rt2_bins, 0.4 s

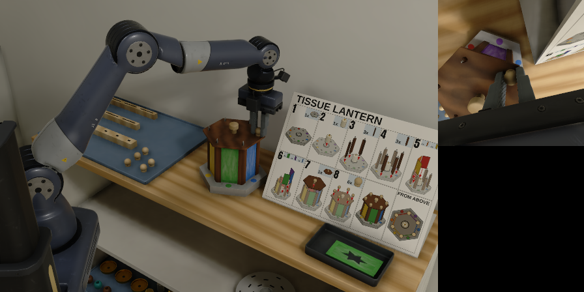R 303 -534 167, 0 -1 -100, -59 -80 1, 19. Base. Camera -862 -384 842, 85 -3 -53, -3 -100 1

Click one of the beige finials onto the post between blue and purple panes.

0 127 128 133 129 128 128 255 128 128 128
